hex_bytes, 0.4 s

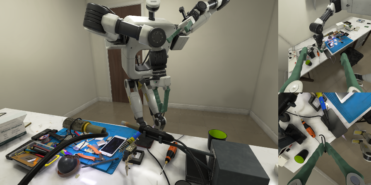R 106 282 619, 9 99 -11, -57 14 81, 1. L 229 -77 889, -57 50 -65, -55 36 75, 124. Camera 441, -1 30 96, 100 3 0

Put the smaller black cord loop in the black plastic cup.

60D4DF85F7D8645ADEFFF8007FF800800800800000
